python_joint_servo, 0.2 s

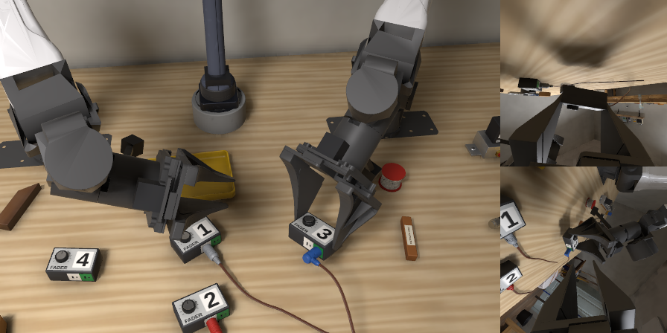R joints 26 1 126 3 35 22, 311 -11 140, 4 93 -36, -55 32 77, 32. L joints 31 -20 151 -2 77 -20, 325 117 58, 55 -58 -60, 79 60 15, 64. Camera 709 -21 593, -69 8 -72, 11 99 0
right.servo_j([0.453, 0.014, 2.196, 0.047, 0.606, 0.383])
right.gripper.move(0.032)
left.servo_j([0.535, -0.357, 2.629, -0.042, 1.352, -0.357])
left.gripper.move(0.064)

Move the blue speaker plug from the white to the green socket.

right.servo_j([0.452, 0.013, 2.196, 0.048, 0.605, 0.382])
left.servo_j([0.589, -0.269, 2.546, 0.025, 1.504, -0.136])
left.gripper.move(0.054)
